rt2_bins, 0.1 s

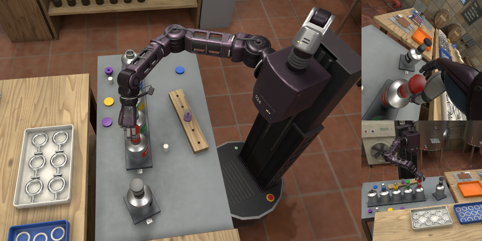R 573 -177 249, -1 0 -100, 52 86 0, 58, tips 13 3 104, 20 74 105, 5 74 105, -9 35 51, -18 34 46. Base. Camera 715 400 1250, -27 -45 -85, -88 47 4

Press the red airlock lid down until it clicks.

0 128 128 135 128 128 128 76 128 128 128 128 128 128 128 128 128 128 130 128 128 128 128 128 128 128
